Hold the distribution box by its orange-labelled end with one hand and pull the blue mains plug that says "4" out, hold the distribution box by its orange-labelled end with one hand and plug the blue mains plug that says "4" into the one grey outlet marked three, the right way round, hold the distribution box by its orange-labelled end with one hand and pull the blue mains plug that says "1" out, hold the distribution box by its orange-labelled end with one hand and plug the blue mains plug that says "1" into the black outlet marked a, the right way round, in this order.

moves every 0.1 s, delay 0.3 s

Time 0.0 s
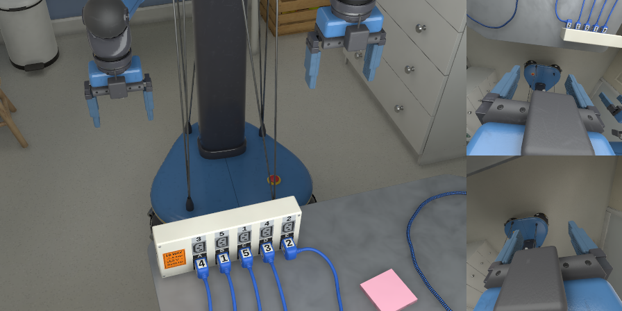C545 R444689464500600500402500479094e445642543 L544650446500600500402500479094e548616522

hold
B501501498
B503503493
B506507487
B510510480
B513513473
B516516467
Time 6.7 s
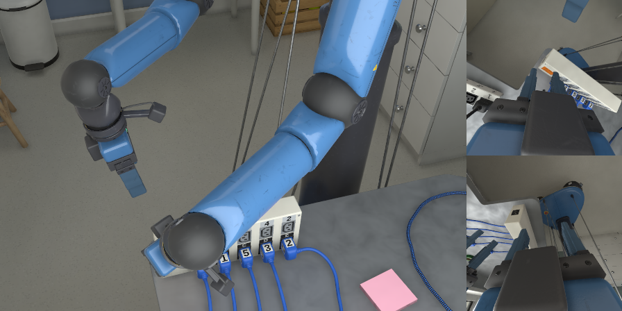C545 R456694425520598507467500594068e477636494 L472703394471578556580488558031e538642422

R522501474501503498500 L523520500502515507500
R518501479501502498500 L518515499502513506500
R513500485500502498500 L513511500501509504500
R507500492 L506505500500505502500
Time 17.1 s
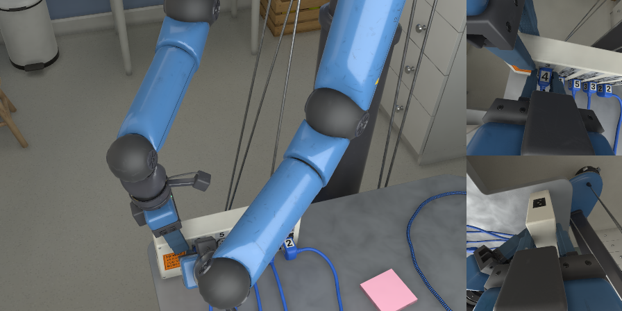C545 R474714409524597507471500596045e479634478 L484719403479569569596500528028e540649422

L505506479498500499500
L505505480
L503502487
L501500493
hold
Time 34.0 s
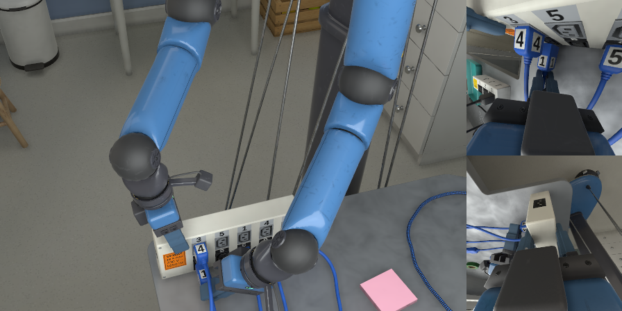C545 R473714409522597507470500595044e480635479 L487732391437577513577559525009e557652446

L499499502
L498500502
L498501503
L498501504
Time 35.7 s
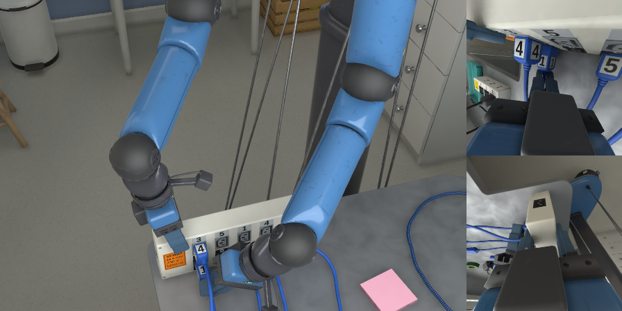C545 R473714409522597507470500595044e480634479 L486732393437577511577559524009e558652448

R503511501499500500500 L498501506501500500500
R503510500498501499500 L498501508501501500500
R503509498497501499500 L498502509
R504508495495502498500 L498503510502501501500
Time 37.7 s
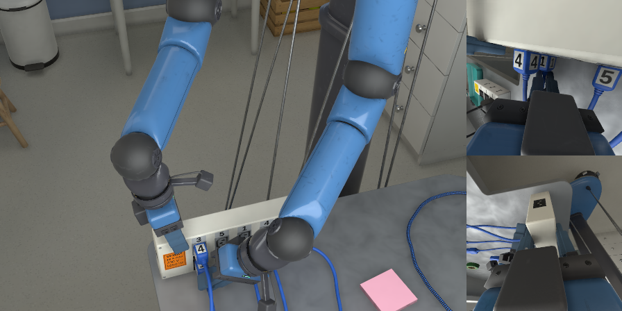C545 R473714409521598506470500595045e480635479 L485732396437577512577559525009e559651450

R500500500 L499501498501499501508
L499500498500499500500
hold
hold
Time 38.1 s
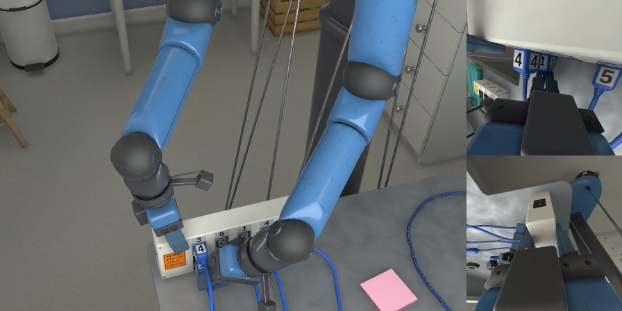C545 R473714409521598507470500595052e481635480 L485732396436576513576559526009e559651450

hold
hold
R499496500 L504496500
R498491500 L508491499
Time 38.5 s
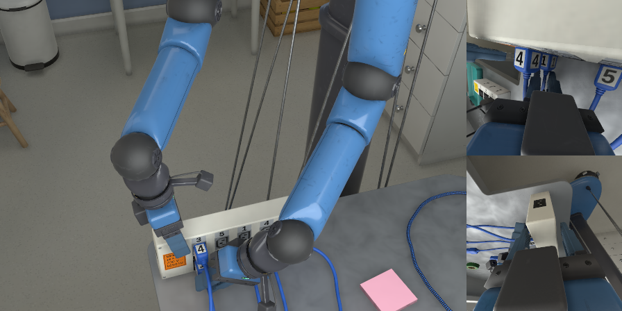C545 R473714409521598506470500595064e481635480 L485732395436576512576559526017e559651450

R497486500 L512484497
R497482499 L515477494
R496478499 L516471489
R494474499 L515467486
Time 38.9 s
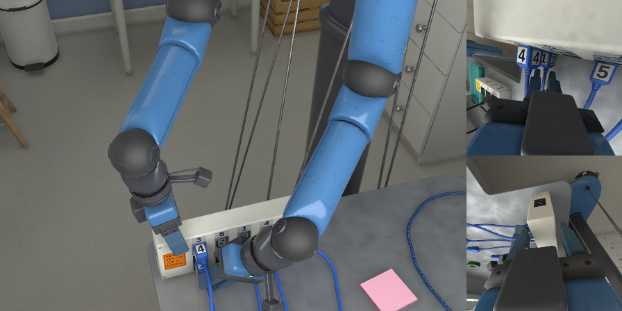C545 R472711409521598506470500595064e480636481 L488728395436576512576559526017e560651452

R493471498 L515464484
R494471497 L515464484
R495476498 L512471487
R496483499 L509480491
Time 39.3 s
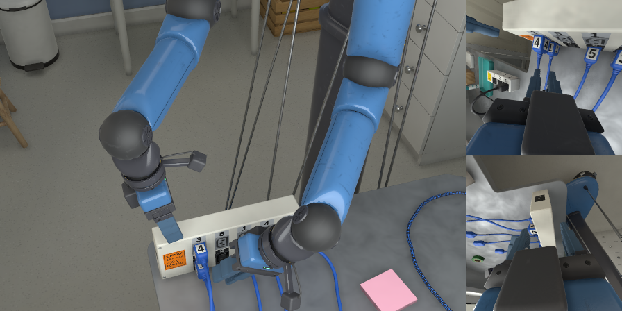C545 R470697408521598506470500595064e480636482 L496711388436576512576559526017e559651455

R498491500 L504490495
L501497499
hold
hold
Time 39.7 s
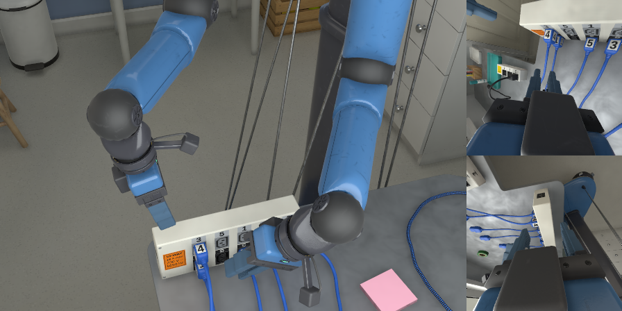C545 R468691408521598506470500595064e479635481 L499704385436576512576559526017e557651455

L500500500
hold
hold
L500499501
hold
R500500500
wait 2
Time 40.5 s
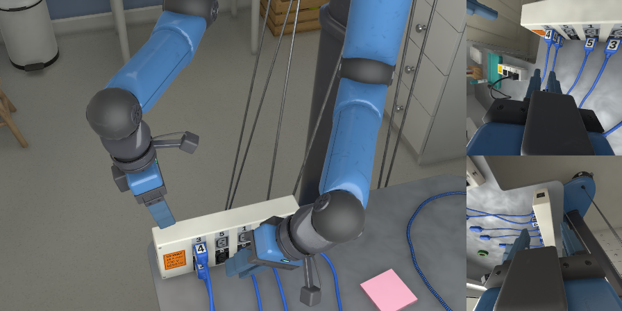C545 R468691408521598507470500595064e479635481 L499704385436576512576559526017e557651455

hold
hold
hold
hold
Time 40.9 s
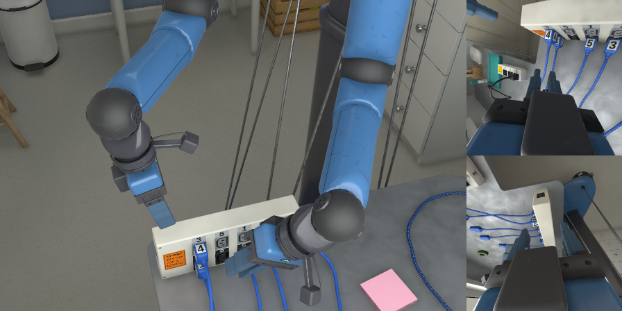C545 R468691408521598506470500595064e479635481 L499704385436576512576559526017e557651455

hold
hold
hold
hold
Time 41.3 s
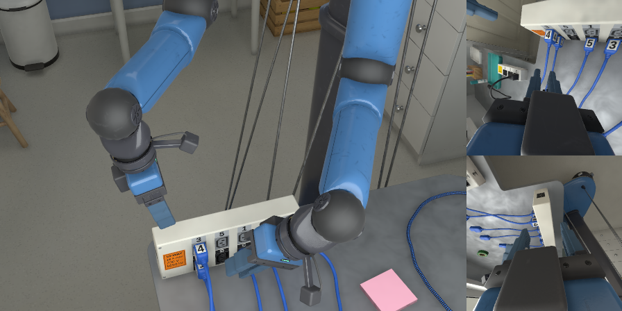C545 R468691408521598506470500595064e479635481 L499704385436576512576559526017e557651455

done
